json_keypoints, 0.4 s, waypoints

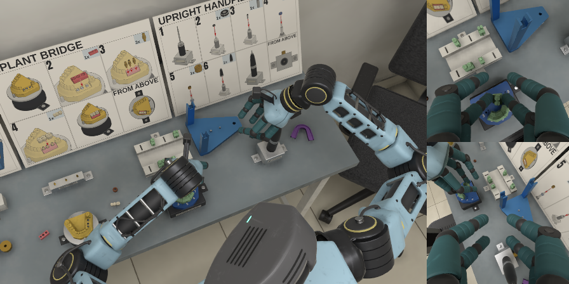R 458 -196 1001, 24 52 -82, 91 -42 0, 24, tips 19 -20 131, 19 20 131, -19 20 131, -19 -20 131. L 443 -28 902, 42 -22 -88, -47 -88 0, 25, tips 19 20 131, 19 -20 131, -19 -15 133, -19 13 133. Base. Camera -30 177 2032, 41 -23 -88, -40 -92 6
{"right": {"points": [429.4, -258.5, 1099.0, 438.1, -186.6, 1000.7, 478.3, -205.4, 1000.6], "thumb": [18.6, -20.5, 131.0], "index": [18.6, 20.1, 131.0], "middle": [-18.6, 19.9, 131.2], "ring": [-18.6, -20.2, 131.1]}, "left": {"points": [392.7, -0.7, 1007.9, 432.5, -47.3, 902.4, 453.6, -8.0, 902.4], "thumb": [18.6, 20.4, 131.2], "index": [18.6, -20.4, 131.2], "middle": [-18.6, -14.6, 132.9], "ring": [-18.6, 13.1, 132.9]}, "base": [0.0, 0.0, 0.000]}

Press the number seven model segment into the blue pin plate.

{"right": {"points": [429.3, -258.5, 1099.0, 438.2, -186.6, 1000.7, 478.3, -205.4, 1000.6], "index": [18.6, 19.6, 131.0], "middle": [-18.6, 19.8, 131.2], "ring": [-18.6, -20.4, 131.3]}, "left": {"points": [371.8, -14.1, 992.3, 417.3, -54.9, 886.6, 433.0, -13.4, 886.7], "index": [18.6, -20.0, 131.3], "middle": [-18.6, -10.2, 131.2], "ring": [-18.6, 8.0, 131.4]}, "base": [0.0, -0.1, 0.000]}
